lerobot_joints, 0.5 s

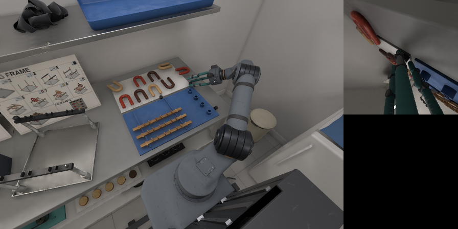R joints 83 -32 68 61 40 88 -62, 583 -353 34, 66 59 -47, -36 -32 -88, 39. Torso joints 702. Base. Camera 4 132 667, 51 -30 -81, -50 -87 0
{"j1.pos": 82.6, "j2.pos": -32.4, "j3.pos": 68.1, "j4.pos": 61.0, "j5.pos": 40.4, "j6.pos": 88.1, "j7.pos": -61.9, "grip.pos": 31, "t1.pos": 702.4, "forward.pos": 0.0, "left.pos": 0.0, "turn_left.pos": 0.0}

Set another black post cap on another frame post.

{"j1.pos": 82.6, "j2.pos": -32.4, "j3.pos": 67.6, "j4.pos": 61.2, "j5.pos": 40.2, "j6.pos": 88.2, "j7.pos": -61.6, "grip.pos": 12, "t1.pos": 702.5, "forward.pos": 0.0, "left.pos": 0.1, "turn_left.pos": 0.0}
